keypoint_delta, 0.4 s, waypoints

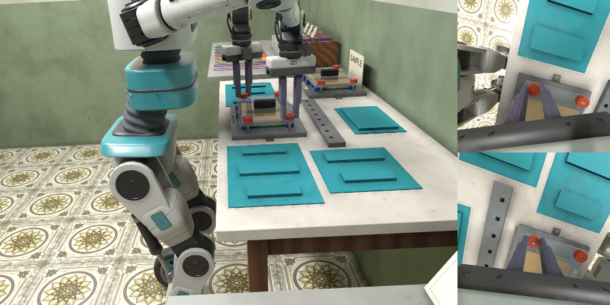R 159 373 1120, -1 100 0, -98 -1 -19, 27. L 33 374 1370, 0 100 0, 91 0 41, 27. Base. Camera 437, -2 40 92, 100 5 0

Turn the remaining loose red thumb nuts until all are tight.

R500499500511500503487500498 L501501500513499506486499493 B500500500
